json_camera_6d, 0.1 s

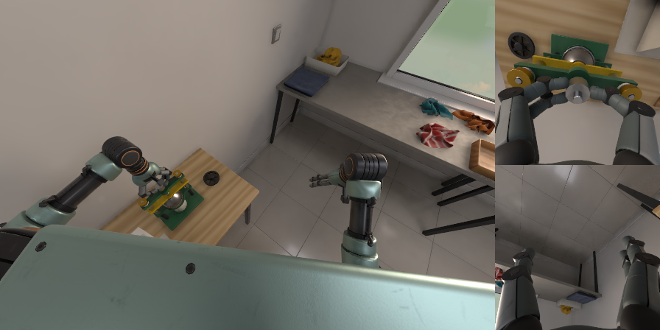R 328 73 638, 15 29 95, -98 -5 17, 126, tips 0 -75 146, 12 74 147, -12 74 147. L -345 88 655, 0 52 85, -54 71 -44, 24, tips 0 23 129, 12 -19 131, -12 -19 130. Base. Camera 842, 0 -53 -85
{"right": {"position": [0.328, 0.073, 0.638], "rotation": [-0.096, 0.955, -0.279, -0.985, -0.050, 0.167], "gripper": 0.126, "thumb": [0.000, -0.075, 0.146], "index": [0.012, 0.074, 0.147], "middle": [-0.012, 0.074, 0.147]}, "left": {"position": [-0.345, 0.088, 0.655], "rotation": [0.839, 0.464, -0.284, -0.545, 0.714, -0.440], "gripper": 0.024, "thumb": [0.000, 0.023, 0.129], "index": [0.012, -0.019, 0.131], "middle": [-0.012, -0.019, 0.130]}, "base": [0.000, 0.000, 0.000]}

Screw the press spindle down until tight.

{"right": {"position": [0.329, 0.073, 0.638], "rotation": [-0.096, 0.956, -0.278, -0.985, -0.050, 0.167], "gripper": 0.126, "thumb": [0.000, -0.075, 0.146], "index": [0.012, 0.074, 0.147], "middle": [-0.012, 0.074, 0.147]}, "left": {"position": [-0.344, 0.088, 0.655], "rotation": [0.519, 0.726, -0.451, -0.855, 0.439, -0.277], "gripper": 0.010, "thumb": [0.000, 0.015, 0.126], "index": [0.012, -0.011, 0.127], "middle": [-0.012, -0.012, 0.127]}, "base": [0.000, 0.000, 0.000]}
